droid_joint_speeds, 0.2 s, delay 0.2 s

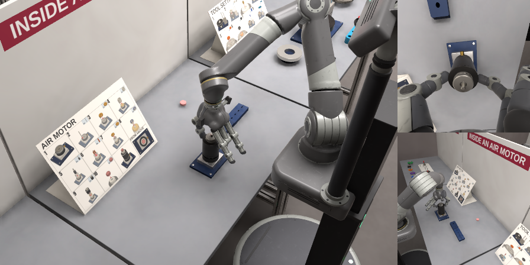R joints 52 43 88 131 -71 71 -124, 416 134 119, 0 0 -100, -99 14 0, 58, tips 0 -43 170, 30 123 159, 0 39 168, -30 123 159. Torso joints 750. Base. Camera -190 1100 1311, 40 -58 -71, -82 -57 1

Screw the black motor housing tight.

[-0.01, -0.22, -0.11, -0.01, 0.27, -0.20, 1.69, 0.72, 0.000, 0.004, -0.008, 0.000, -0.027, 0.017, 0.000, -0.002, -0.006, 0.000, -0.027, 0.017, -0.003, 0.000, 0.000, 0.00]
